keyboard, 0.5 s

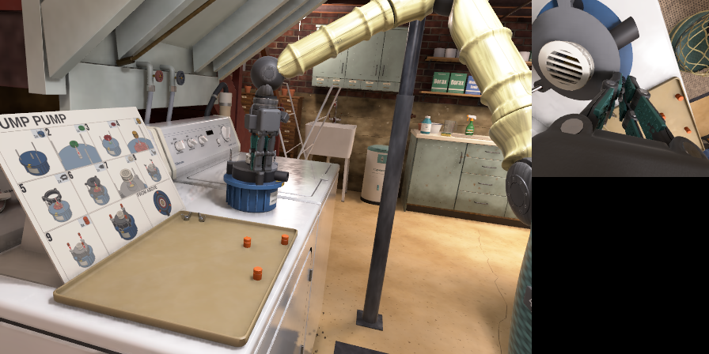R 2 202 952, -1 100 0, 44 0 -90, 8. Camera 342, 2 24 97, 100 -7 0

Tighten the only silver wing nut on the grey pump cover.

> e12 x8
